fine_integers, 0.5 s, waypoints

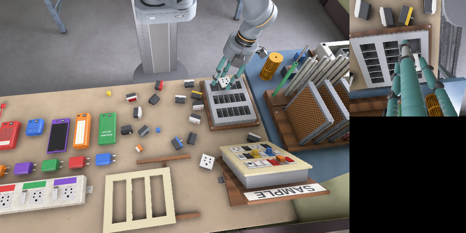R 565 223 99, 3 -18 -98, -80 -59 9, 52. Base. Camera 1080 -36 773, -49 7 -87, 13 99 1
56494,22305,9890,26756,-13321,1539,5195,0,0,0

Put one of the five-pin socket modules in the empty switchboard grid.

54571,26174,10002,25793,-14988,1410,4301,-1,-15,0
